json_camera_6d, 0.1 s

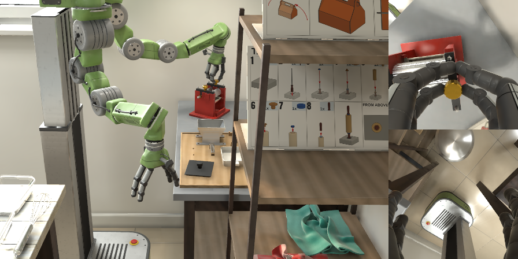R -127 194 1511, -1 92 40, -76 25 -60, 126, tips 18 -74 147, 18 74 147, -18 74 147, -18 -74 147. L 99 -258 2356, -13 87 47, 65 -28 71, 0, tips 18 8 142, 18 -3 140, -18 -17 146, -18 18 146. Base. Camera 869, 2 -92 -40
{"right": {"position": [-0.127, 0.194, 1.511], "rotation": [0.650, 0.308, -0.695, -0.760, 0.248, -0.601], "gripper": 0.126, "thumb": [0.018, -0.074, 0.147], "index": [0.018, 0.074, 0.147], "middle": [-0.018, 0.074, 0.147], "ring": [-0.018, -0.074, 0.147]}, "left": {"position": [0.099, -0.258, 2.356], "rotation": [-0.750, -0.397, 0.529, 0.648, -0.280, 0.709], "gripper": 0.000, "thumb": [0.018, 0.008, 0.142], "index": [0.018, -0.003, 0.140], "middle": [-0.018, -0.017, 0.146], "ring": [-0.018, 0.018, 0.146]}, "base": [0.000, 0.000, 0.000]}

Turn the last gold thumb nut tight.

{"right": {"position": [-0.127, 0.194, 1.511], "rotation": [0.650, 0.309, -0.695, -0.760, 0.249, -0.600], "gripper": 0.126, "thumb": [0.018, -0.074, 0.147], "index": [0.018, 0.074, 0.147], "middle": [-0.018, 0.074, 0.147], "ring": [-0.018, -0.074, 0.147]}, "left": {"position": [0.107, -0.260, 2.360], "rotation": [-0.318, -0.509, 0.800, 0.946, -0.109, 0.307], "gripper": 0.011, "thumb": [0.018, 0.016, 0.145], "index": [0.018, -0.014, 0.144], "middle": [-0.018, -0.011, 0.144], "ring": [-0.018, 0.011, 0.144]}, "base": [0.000, 0.000, -0.001]}
